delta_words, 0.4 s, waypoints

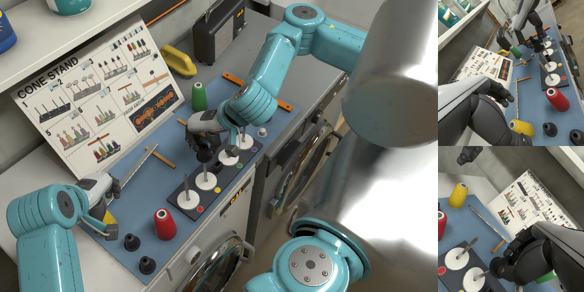R -38 681 515, -1 100 2, -88 -2 47, 16, tips 15 32 125, 21 63 125, 4 62 126. L -221 645 332, 1 100 0, -6 0 -100, 66, tips 15 -6 124, 21 -87 126, 4 -87 125. Base. Camera 859, 0 79 61, 100 0 0

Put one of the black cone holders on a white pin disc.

R right 1 down 59 away 2 tipnear 10 tipleft 5 close 14t500509498i499496498m500497499 L right 0 open 1t500500500i500500500m500499500 B500500500
